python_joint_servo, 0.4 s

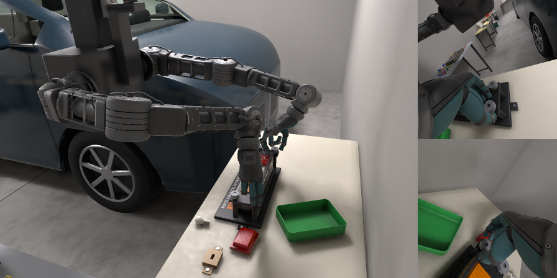R joints 95 23 -109 83 69 -98 134, 600 -169 965, 1 1 -100, 29 -96 0, 34, tips 15 22 124, 24 71 125, 7 72 125, -10 40 66. L joints 83 9 -92 30 119 -107 -127, 599 130 966, -1 -1 -100, 88 48 -1, 34, tips 15 -22 125, 24 -71 126, 6 -71 125, -10 -40 66. Torso joints 367. Base. Camera 770 -866 1517, -36 82 -45, 93 37 -6
right.servo_j([1.660, 0.398, -1.911, 1.452, 1.212, -1.713, 2.337])
right.gripper.move(0.034)
right.move_thumb(0.015, 0.022, 0.124)
right.move_index(0.024, 0.071, 0.125)
right.move_middle(0.007, 0.072, 0.125)
right.move_ring(-0.010, 0.040, 0.066)
left.servo_j([1.456, 0.156, -1.598, 0.526, 2.072, -1.864, -2.222])
left.gripper.move(0.034)
left.move_thumb(0.015, -0.022, 0.125)
left.move_index(0.024, -0.071, 0.126)
left.move_middle(0.006, -0.071, 0.125)
left.move_ring(-0.010, -0.040, 0.066)
torso.move(0.367)
base.move(0.000, 0.000, 0.000)

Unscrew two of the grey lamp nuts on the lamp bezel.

right.servo_j([1.640, 0.369, -1.892, 1.390, 1.250, -1.766, 2.406])
right.move_thumb(0.014, 0.023, 0.124)
right.move_index(0.024, 0.072, 0.125)
left.servo_j([1.461, 0.106, -1.613, 0.460, 2.036, -1.909, -2.318])
left.move_middle(0.006, -0.072, 0.125)
left.move_ring(-0.010, -0.040, 0.065)
